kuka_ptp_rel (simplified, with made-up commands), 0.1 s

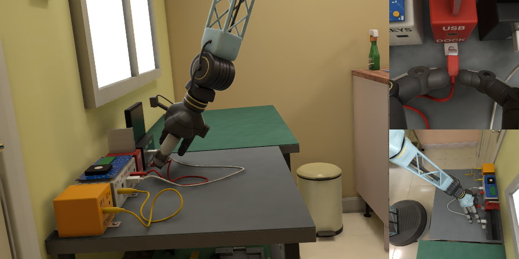R joints 18 68 5 91 -135 19 -131, 864 -263 839, 49 -32 -81, -44 -89 8, 9, tips 0 -18 158, 30 113 167, 0 14 160, -30 114 166. Torso joints 683. Camera 1006 782 1126, -22 -96 -20, -97 24 -10

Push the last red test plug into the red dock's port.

PTP_REL {A1 -0.24, A2 -0.10, A3 -0.29, A4 -0.04, A5 0.11, A6 -0.21, A7 0.11}
GRIP(0.0)
SET_index({index_x 0.0, index_y -1.3, index_z 1.0})
SET_middle({middle_x 0.0, middle_y -1.1, middle_z -1.0})
SET_ring({ring_x 0.0, ring_y -1.7, ring_z 0.8})
